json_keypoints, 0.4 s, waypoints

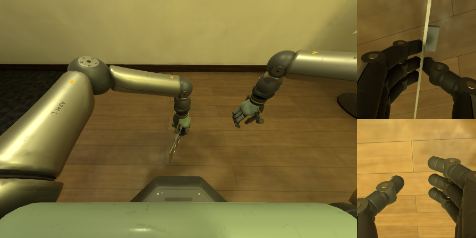R 497 -330 317, 0 -1 -100, -2 100 -1, 31, tips 0 -25 145, 23 23 147, 0 23 147, -23 23 147. L 507 -18 217, -1 -1 -100, 37 93 -1, 0, tips 0 14 142, 23 0 144, 0 0 144, -23 0 145. Base. Head 0 52. Camera 129 -1 810, 62 0 -79, 0 -100 0
{"right": {"points": [497.5, -328.3, 437.0, 497.9, -355.2, 317.3, 497.0, -304.4, 316.6], "thumb": [0.0, -25.3, 144.6], "index": [23.0, 22.8, 147.0], "middle": [0.0, 23.2, 146.5], "ring": [-23.0, 22.9, 147.0]}, "left": {"points": [508.3, -17.3, 337.3, 510.9, -9.0, 217.2, 503.4, -27.5, 217.5], "thumb": [0.0, 14.0, 142.2], "index": [23.0, -0.4, 144.4], "middle": [0.0, -0.4, 144.5], "ring": [-23.0, -0.4, 144.8]}, "base": [0.0, 0.0, 0.000], "head": [0.001, 0.900]}

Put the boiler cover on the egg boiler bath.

{"right": {"points": [497.5, -328.2, 436.9, 497.9, -355.4, 317.3, 496.9, -304.3, 316.6], "thumb": [0.0, -25.5, 144.7], "index": [23.0, 22.4, 146.8], "middle": [0.0, 23.8, 146.9], "ring": [-23.0, 22.5, 146.9]}, "left": {"points": [510.0, -3.8, 344.8, 517.1, 3.1, 224.8, 501.2, -9.0, 224.8], "thumb": [0.0, -11.4, 128.5], "index": [23.0, 14.4, 135.8], "middle": [0.0, 15.2, 135.6], "ring": [-23.0, 15.0, 136.3]}, "base": [-0.1, 0.1, 0.000], "head": [-0.001, 0.900]}
